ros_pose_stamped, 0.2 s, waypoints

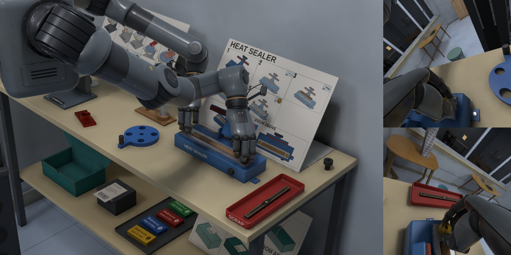R 590 -115 72, 0 -1 -100, -26 -96 1, 12, tips 10 34 122, 25 66 124, 6 59 122, -13 42 57. L 502 102 70, 0 -1 -100, 55 84 -1, 2, tips 26 -41 120, 24 -56 122, 6 -64 124, -13 -42 57. Base. Camera -172 -1378 1001, 37 79 -50, 91 -41 2
right_pose: {position: {x: 0.5898, y: -0.1152, z: 0.0715}, orientation: {x: 0.991, y: -0.132, z: 0.001, w: 0.005}}
right_gripper: {position: 0.0117}
right_thumb: {thumb_x: 0.0099, thumb_y: 0.0341, thumb_z: 0.1218}
right_index: {index_x: 0.0252, index_y: 0.0658, index_z: 0.1244}
right_middle: {middle_x: 0.0056, middle_y: 0.0588, middle_z: 0.1222}
right_ring: {ring_x: -0.0135, ring_y: 0.0422, ring_z: 0.0567}
left_pose: {position: {x: 0.5019, y: 0.1020, z: 0.0700}, orientation: {x: 0.285, y: 0.959, z: -0.006, w: 0.003}}
left_gripper: {position: 0.0022}
left_thumb: {thumb_x: 0.0263, thumb_y: -0.0414, thumb_z: 0.1202}
left_index: {index_x: 0.0244, index_y: -0.0563, index_z: 0.1222}
left_middle: {middle_x: 0.0056, middle_y: -0.0638, middle_z: 0.1235}
left_ring: {ring_x: -0.0135, ring_y: -0.0423, ring_z: 0.0567}
base: {forward: 0.0000, left: 0.0000, turn_left: 0.000}

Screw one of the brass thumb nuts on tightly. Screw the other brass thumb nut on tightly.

right_pose: {position: {x: 0.5933, y: -0.1171, z: 0.0723}, orientation: {x: 0.990, y: -0.138, z: 0.000, w: 0.005}}
right_gripper: {position: 0.0005}
right_thumb: {thumb_x: 0.0189, thumb_y: 0.0529, thumb_z: 0.1156}
right_index: {index_x: 0.0240, index_y: 0.0524, index_z: 0.1205}
right_middle: {middle_x: 0.0056, middle_y: 0.0527, middle_z: 0.1202}
right_ring: {ring_x: -0.0133, ring_y: 0.0419, ring_z: 0.0570}
left_pose: {position: {x: 0.5085, y: 0.0991, z: 0.0723}, orientation: {x: 0.286, y: 0.958, z: -0.004, w: 0.004}}
left_gripper: {position: 0.0000}
left_thumb: {thumb_x: 0.0196, thumb_y: -0.0525, thumb_z: 0.1153}
left_index: {index_x: 0.0245, index_y: -0.0525, index_z: 0.1206}
left_middle: {middle_x: 0.0056, middle_y: -0.0527, middle_z: 0.1194}
left_ring: {ring_x: -0.0133, ring_y: -0.0417, ring_z: 0.0571}
